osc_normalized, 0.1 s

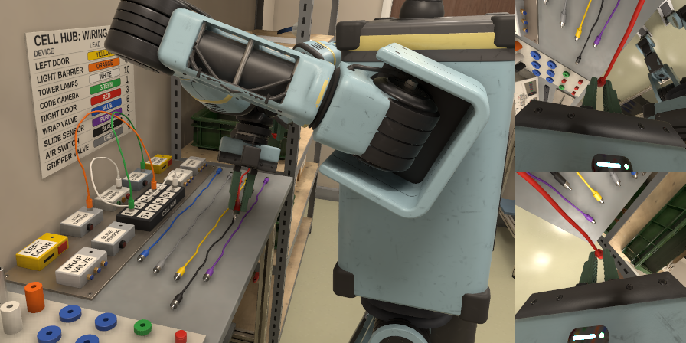R 375 -363 169, 17 -43 -89, 87 -36 34, 12. L 267 126 169, 1 35 -94, -87 -46 -18, 12. Base. Camera -64 846 546, 35 -86 -36, -91 -40 6

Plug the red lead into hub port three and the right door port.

[0.079, 0.013, 0.032, 0.094, -0.073, -0.108, 1.00, 0.071, -0.038, 0.033, -0.100, -0.072, 0.043, 1.00, 0.000, 0.000, 0.000]
